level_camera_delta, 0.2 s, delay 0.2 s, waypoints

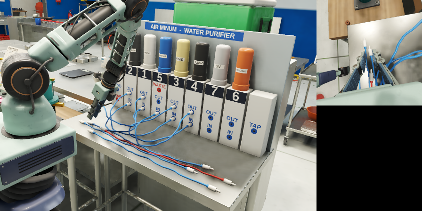R -277 501 1157, -42 87 24, 50 0 87, 22. Base. Camera 563, 2 36 93, 100 -5 0

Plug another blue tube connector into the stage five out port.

R499512502500502500497 B500500500
